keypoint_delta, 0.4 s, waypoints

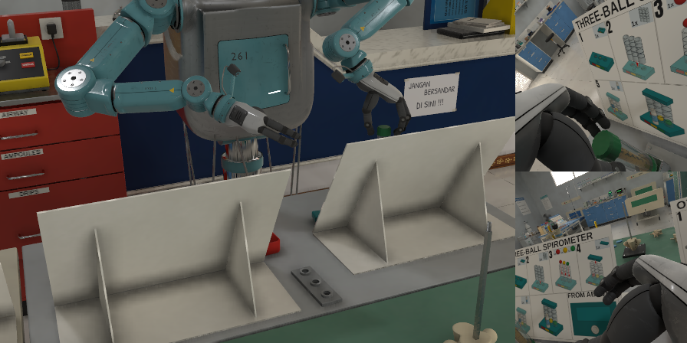R 54 468 1363, 83 50 25, 29 0 -96, 58, tips 15 10 124, 24 83 125, 6 83 125. L 281 488 1426, 0 100 0, -99 0 17, 43, tips 15 -18 124, 24 -76 125, 6 -76 125. Base. Camera 684, -1 38 93, 100 3 0

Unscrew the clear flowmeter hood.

R500500500499500504502500496t500500500i500500500m500500500 L500500499531500546466501456t500500500i499500500m501500500 B500500500
